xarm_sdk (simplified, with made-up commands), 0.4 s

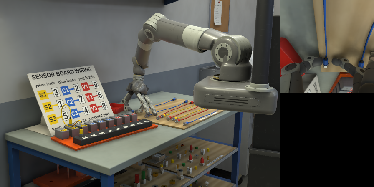R 622 -357 13, 5 25 -97, -96 28 3, 24, tips 0 -24 157, 30 126 156, 0 23 160, -30 124 157. Base. Camera -159 1385 506, 38 -90 -20, -92 -39 1
arm.set_servo_cartesian([621.7, -356.8, 13.3, 178.4, 14.9, -106.7])
arm.set_gripper_position(135)
arm.move_thumb(0.0, -24.4, 156.9)
arm.move_index(30.3, 125.8, 155.9)
arm.move_middle(0.0, 23.0, 159.8)
arm.move_ring(-30.3, 124.2, 156.9)
base.move(0.0, 0.0, 0.0)

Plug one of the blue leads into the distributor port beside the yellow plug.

arm.set_servo_cartesian([621.1, -356.9, 10.2, 178.6, 15.0, -106.6])
arm.set_gripper_position(99)
arm.move_thumb(0.0, -20.3, 157.9)
arm.move_index(30.3, 124.8, 155.9)
arm.move_middle(0.0, 17.8, 159.7)
